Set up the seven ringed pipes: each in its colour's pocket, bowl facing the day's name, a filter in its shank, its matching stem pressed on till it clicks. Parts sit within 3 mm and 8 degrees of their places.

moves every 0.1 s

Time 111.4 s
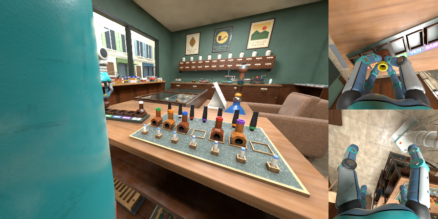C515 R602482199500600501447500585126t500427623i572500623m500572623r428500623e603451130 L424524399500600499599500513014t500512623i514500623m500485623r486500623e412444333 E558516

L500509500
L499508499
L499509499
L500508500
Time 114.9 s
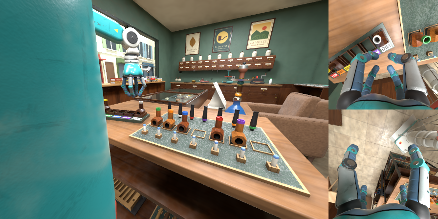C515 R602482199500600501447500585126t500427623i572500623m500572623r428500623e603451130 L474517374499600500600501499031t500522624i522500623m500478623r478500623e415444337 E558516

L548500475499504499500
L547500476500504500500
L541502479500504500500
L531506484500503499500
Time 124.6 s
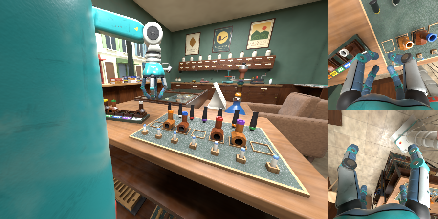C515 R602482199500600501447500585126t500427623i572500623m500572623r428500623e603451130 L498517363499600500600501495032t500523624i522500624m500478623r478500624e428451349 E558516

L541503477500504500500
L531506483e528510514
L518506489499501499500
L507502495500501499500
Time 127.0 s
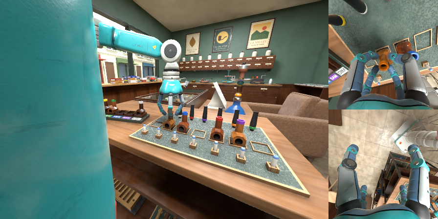C515 R602482199500600501447500585126t500427623i572500623m500572623r428500623e603451130 L512532355500600500600500491031t500522624i522500624m500478623r478500624e442460357 E558516

Lt500494500i494500500r506500500
Lt500494500i494500500m500505500r506500500
Lt500494499i493500499m500506499r507500499
Lt500494499i493500499m500506499r507500499
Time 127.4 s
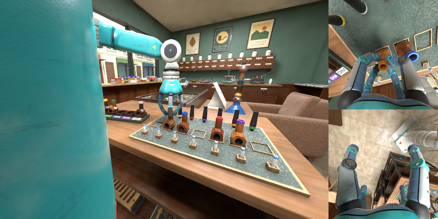C515 R602482199500600501447500585126t500427623i572500623m500572623r428500623e603451130 L512532355500600500600500491018t500515623i515500624m500484623r485500624e442460357 E558516

Lt500494500i494500500m500505500r506500500
Lt500499499i497500498m500502499r503500498
Lt500496497i492500495m500507496r508500495
L499498500t500493495i489500493m500510494r512500493
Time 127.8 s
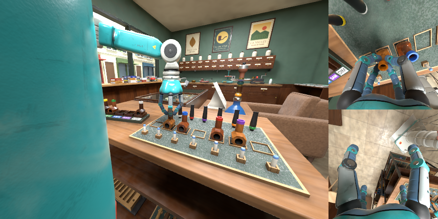C515 R602482199500600501447500585126t500427623i572500623m500572623r428500623e603451130 L512532355500600500600500491015t500514623i514500623m500486623r486500623e442460357 E558516

L500491499r511500494
L498482500t500494497i490500495
L491473504500499500500m500508496
L482467508500498500500r510500495
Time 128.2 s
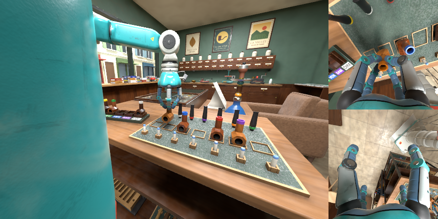C515 R602482199500600501447500585126t500427623i572500623m500572623r428500623e603451130 L510524357500600500600500492014t500513623i513500623m500486622r486500623e439458355 E558516

L469469513500498500500
L460475517500498500500
L456480520500497500500
L455484521
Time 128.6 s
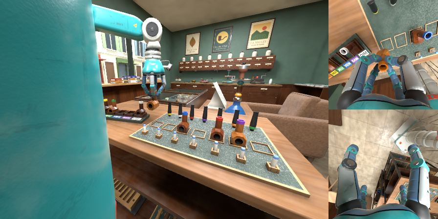C515 R602482199500600501447500585126t500427623i572500623m500572623r428500623e603451130 L493514364500600500600500496014t500513623i513500623m500486622r486500623e425450347 E558516

L453486522500498500500
L453486522500497500500
L453486522500497500500e478491476
L454486521500498501500
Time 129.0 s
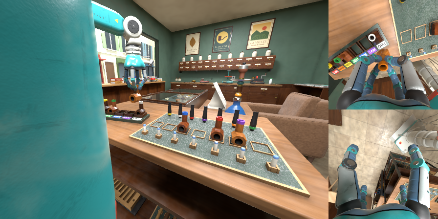C515 R602482199500600501447500585126t500427623i572500623m500572623r428500623e603451130 L473509374500600500600500499014t500513623i513500623m500486622r486500623e414444335 E558516

L454487521500498500500
L453487522500497500500
L453486522
L454486522500498501500
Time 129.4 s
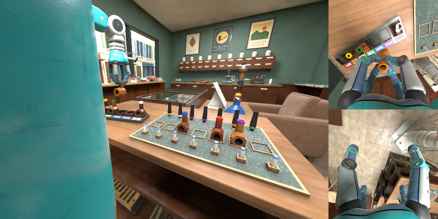C515 R602482199500600501447500585126t500427623i572500623m500572623r428500623e603451130 L453503383500600500600500502014t500513623i513500623m500486622r486500623e408441327 E558516

L454487522500497501500
L454487521e495502495
L454486521501498500500
L454488522501497500500
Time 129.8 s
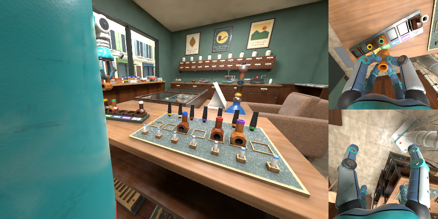C515 R602482199500600501447500585126t500427623i572500623m500572623r428500623e603451130 L433498392500600500600500506014t500513623i513500623m500486622r486500623e406441325 E558516

L453494522500497500500
L455501522500498500500
L460516519500498501500
L469531515500498501500
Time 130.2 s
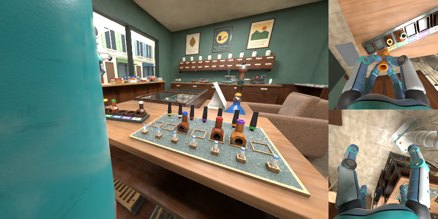C515 R602482199500600501447500585126t500427623i572500623m500572623r428500623e603451130 L415502401500600499600500510014t500513623i513500623m500486622r486500623e408443328 E558516

L480542509501497500500
L491546504501497500500
L497538501
L499527500500499500500
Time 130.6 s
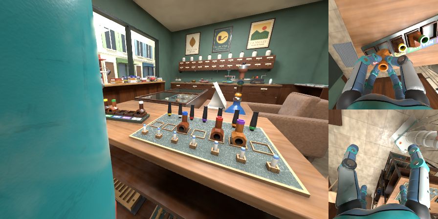C515 R602482199500600501447500585126t500427623i572500623m500572623r428500623e603451130 L411519403500600500599500513014t500513623i513500623m500486622r486500623e410446332 E558516

L500513499
L500503499
hold
hold
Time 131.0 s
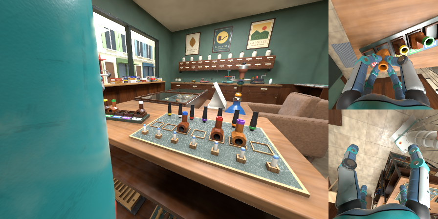C515 R602482199500600501447500585126t500427623i572500623m500572623r428500623e603451130 L411522402500600500599500513014t500513623i513500623m500486622r486500623e410447333 E558516

L499503501
L500508501499500501500
L500509501e501506504
L500509500
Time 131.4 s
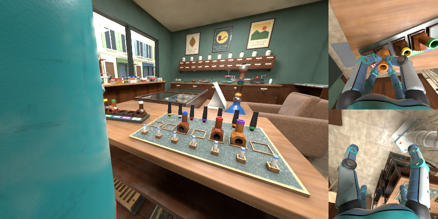C515 R602482199500600501447500585126t500427623i572500623m500572623r428500623e603451130 L411525403499600499599501513014t500513623i513500623m500486622r486500623e411448334 E558516

L500509499
L500509499
L500508500
L500506500
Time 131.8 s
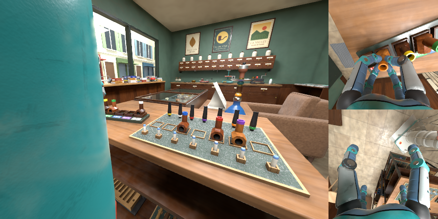C515 R602482199500600501447500585126t500427623i572500623m500572623r428500623e603451130 L411530403499600499599501513014t500513623i513500623m500486622r486500623e411449336 E558516

L499503499
hold
hold
L500499500
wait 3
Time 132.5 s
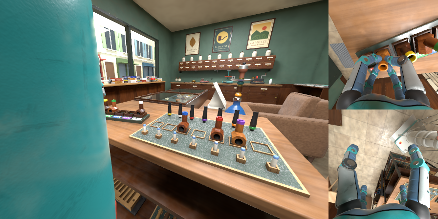C515 R602482199500600501447500585126t500427623i572500623m500572623r428500623e603451130 L411530403499600499599501513014t500513623i513500623m500486622r486500623e411449336 E558516

L501500500
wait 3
Lt500497499i495500498m500504498r505500498
Lt500501500i499500500m500501500r501500500
Lt500502500i502500500m500499500r499500500
Lt500503500i503500500m500497500r497500500
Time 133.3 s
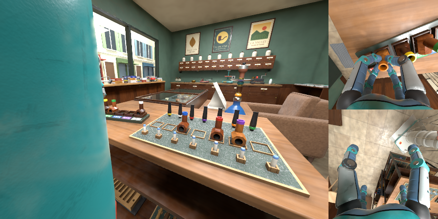C515 R602482199500600501447500585126t500427623i572500623m500572623r428500623e603451130 L411530403499600499599501513017t500515623i515500623m500485623r485500623e411449336 E558516

Lt500503500i504500500m500496500r496500500
Lt500503500m500496500
Lt500503500i503500500r497500500
Li502500500m500499500r498500500
Li502500500
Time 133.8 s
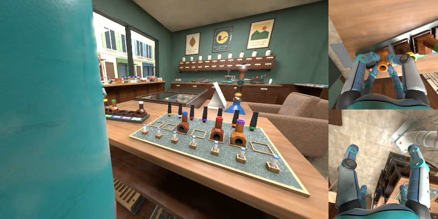C515 R602482199500600501447500585126t500427623i572500623m500572623r428500623e603451130 L411531403499600499599501513025t500519623i519500623m500481623r481500623e411449336 E558516

Lt500501500m500499501r499500500
L499492500
L499480500
L506473496t500502500i502500500m500498500r498500500
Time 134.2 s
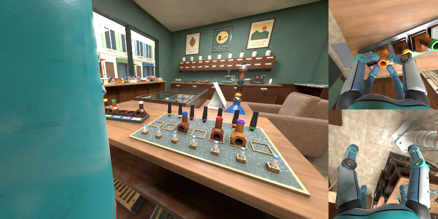C515 R602482199500600501447500585126t500427623i572500623m500572623r428500623e603451130 L411525403499600499599501513027t500520623i520500623m500480623r480500623e411448335 E558516

L519473489500502500500
L532478484t500502500r498500500
L541486480500502500500
L546493478500503500500
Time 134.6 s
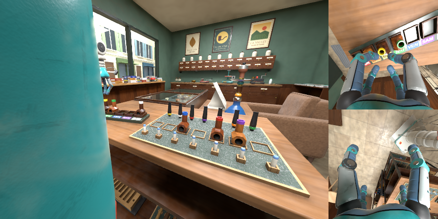C515 R602482199500600501447500585126t500427623i572500623m500572623r428500623e603451130 L426518396499600500600501510031t500522623i522500623m500478623r478500623e408444329 E558516

L547497477500503500500e497498495
L548498476500503499500
L548498477
L548499477499502500500
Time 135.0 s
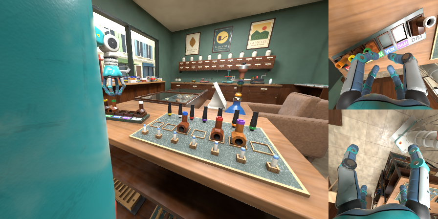C515 R602482199500600501447500585126t500427623i572500623m500572623r428500623e603451130 L447517386499600500600501506031t500522623i522500623m500478623r478500623e407443328 E558516

L548499477499503500500
L547499477500503500500
L547498476500503499500
L547498476
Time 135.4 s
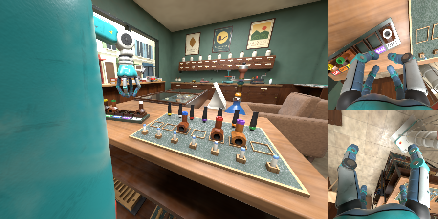C515 R602482199500600501447500585126t500427623i572500623m500572623r428500623e603451130 L468517376499600500600501502031t500522623i522500623m500478623r478500623e411444333 E558516

L547498477500502500500
L547498477500503500500
L547498477500503500500
L547499477500503499500
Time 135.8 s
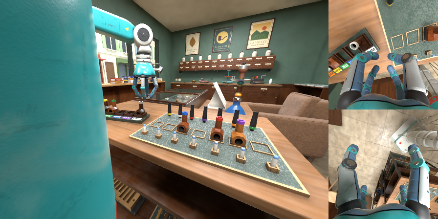C515 R602482199500600501447500585126t500427623i572500623m500572623r428500623e603451130 L488517366499600500600501498031t500522623i522500623m500478623r478500623e420447342 E558516

L547499477
L547498477499502500500
L548498477500503500500
L547500477500503500500e543513521
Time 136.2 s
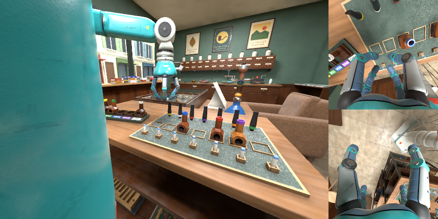C515 R602482199500600501447500585126t500427623i572500623m500572623r428500623e603451130 L509517356500600500600500494031t500522623i522500623m500478623r478500623e435454353 E558516

L546501478500503500500e545510517
L540503481
L529506485500502499500
L516505491500501499500
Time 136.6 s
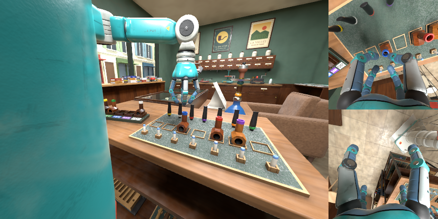C515 R602482199500600501447500585126t500427623i572500623m500572623r428500623e602451130 L524519349500600500600500491031t500522623i522500623m500478623r478500623e452458359 E558516

L506502496
hold
hold
hold
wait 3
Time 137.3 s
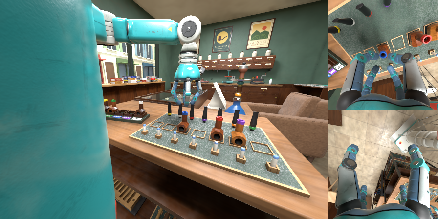C515 R602482199500600501447500585126t500427623i572500623m500572623r428500623e603451130 L525520349500600500600500491031t500522623i522500623m500478623r478500623e454459359 E558516

L498498500
hold
hold
L500499499
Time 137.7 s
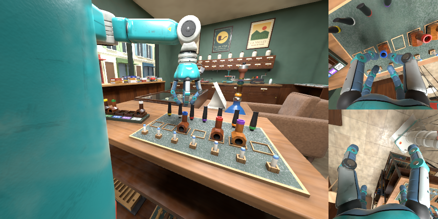C515 R602482199500600501447500585126t500427623i572500623m500572623r428500623e603451130 L525520349500600500600500491031t500522623i522500623m500478623r478500623e453459359 E558516

L500500499
L500507499
L499515499
L499521499
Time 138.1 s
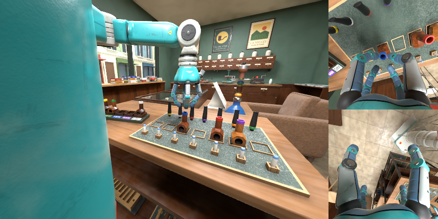C515 R602482199500600501447500585126t500427623i572500623m500572623r428500623e603451130 L525523348500600500600500491031t500522623i522500623m500478623r478500623e454460359 E558516

L499523500
L499519500
L500512500
L500505500
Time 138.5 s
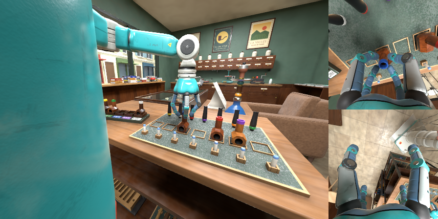C515 R602482199500600501447500585126t500427623i572500623m500572623r428500623e603451130 L525532348500600500600500491031t500522623i522500623m500478623r478500623e455464360 E558516

L499501500
L499499499
Lt500496500i496500500m500504500r505500500
Li495500500m500505500
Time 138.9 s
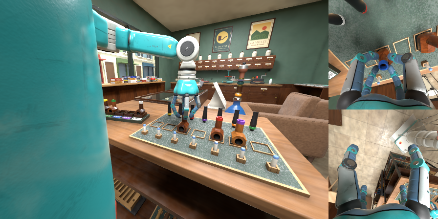C515 R602482199500600501447500585126t500427623i572500623m500572623r428500623e603451130 L525532348500600500600500491030t500521623i521500623m500478623r479500623e455464360 E558516

Lt500496500i495500500m500505500r506500500
Lt500496500i495500500m500506500r506500500
Lt500496501i495500500m500505500r506500500
Lt500496501i495500500m500506500r506500500
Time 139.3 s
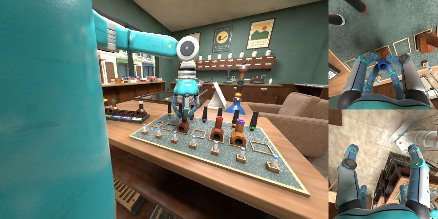C515 R602482199500600501447500585126t500427623i572500623m500572623r428500623e603451130 L525532348500600500600500491018t500516623i516500624m500485624r485500624e455464360 E558516

Lt500495500m500506500r502500500
Lt500497499i496500498m500504498r505500498
Lt500494497i491500495m500509495r510500495
Lt500493495i488500493m500511493r513500493
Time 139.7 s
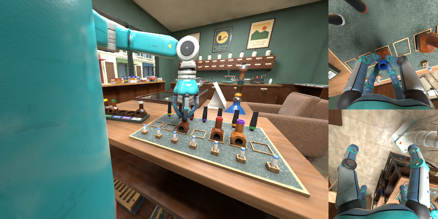C515 R602482199500600501447500585126t500427623i572500623m500572623r428500623e603451130 L525532348500600500600500491015t500514624i515500624m500486624r486500624e455464360 E558516

L500498500i489500494
L500491500
L498482500m500510495r511500494
L493472503500499500500
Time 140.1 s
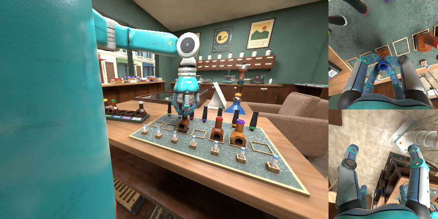C515 R602482199500600501447500585126t500427623i572500623m500572623r428500623e603451130 L525529348500600500600500491014t500514623i514500623m500487623r487500624e454462360 E558516

L485465507500498500500
L474467514500497500500
L464473520500497500500
L458481524500497500500
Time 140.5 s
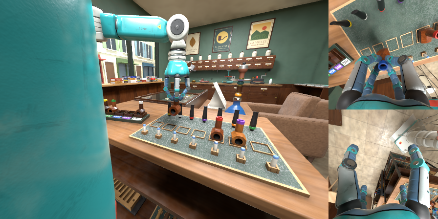C515 R602482199500600501447500585126t500427623i572500623m500572623r428500623e603451130 L515516354500600500600500495014t500514623i514500623m500487623r487500623e442456356 E558516

L456487525500497500500
L456490525500497500500
L456491525500497501500
L456491525500497501500
